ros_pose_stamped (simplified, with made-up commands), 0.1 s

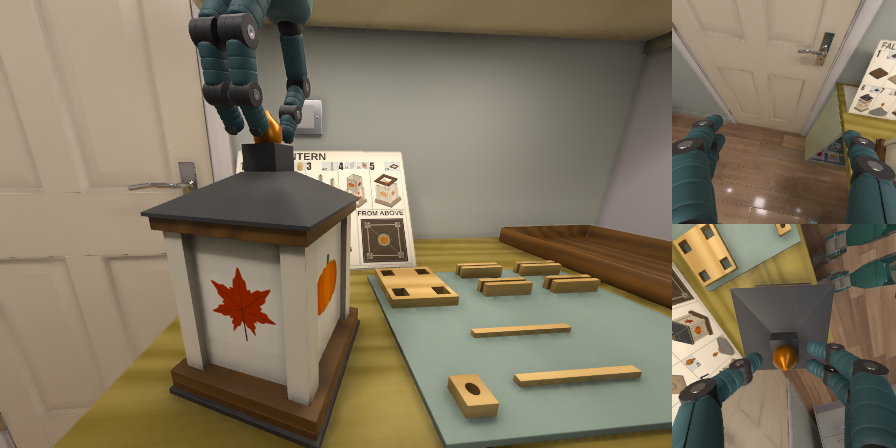R 425 61 256, 4 11 -99, -96 29 0, 48, tips 0 -33 145, 12 32 146, -12 32 147. L 318 472 317, 75 15 -64, 21 -98 1, 126, tips 0 75 145, 12 -74 147, -12 -74 147. Base. Head 0 14. Camera 201 0 214, 97 0 -24, 0 -100 0
right_pose: {position: {x: 0.4248, y: 0.0614, z: 0.2563}, orientation: {x: -0.594, y: 0.803, z: 0.033, w: 0.047}}
right_gripper: {position: 0.0478}
right_thumb: {thumb_x: 0.0000, thumb_y: -0.0325, thumb_z: 0.1452}
right_index: {index_x: 0.0115, index_y: 0.0324, index_z: 0.1460}
right_middle: {middle_x: -0.0115, middle_y: 0.0323, middle_z: 0.1466}
left_pose: {position: {x: 0.3182, y: 0.4720, z: 0.3166}, orientation: {x: -0.900, y: -0.097, z: -0.423, w: 0.040}}
left_gripper: {position: 0.1261}
left_thumb: {thumb_x: 0.0000, thumb_y: 0.0751, thumb_z: 0.1454}
left_index: {index_x: 0.0115, index_y: -0.0741, index_z: 0.1465}
left_middle: {middle_x: -0.0115, middle_y: -0.0741, middle_z: 0.1465}
base: {forward: 0.0000, left: 0.0000, turn_left: 0.000}
head: {pan: -0.001, tilt: 0.245}

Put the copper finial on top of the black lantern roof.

right_pose: {position: {x: 0.4210, y: 0.0591, z: 0.2768}, orientation: {x: -0.594, y: 0.802, z: 0.033, w: 0.055}}
right_gripper: {position: 0.0477}
right_thumb: {thumb_x: 0.0000, thumb_y: -0.0326, thumb_z: 0.1452}
right_index: {index_x: 0.0115, index_y: 0.0318, index_z: 0.1469}
right_middle: {middle_x: -0.0115, middle_y: 0.0321, middle_z: 0.1462}
left_pose: {position: {x: 0.3182, y: 0.4720, z: 0.3163}, orientation: {x: -0.900, y: -0.097, z: -0.423, w: 0.040}}
base: {forward: -0.0002, left: 0.0002, turn_left: 0.000}
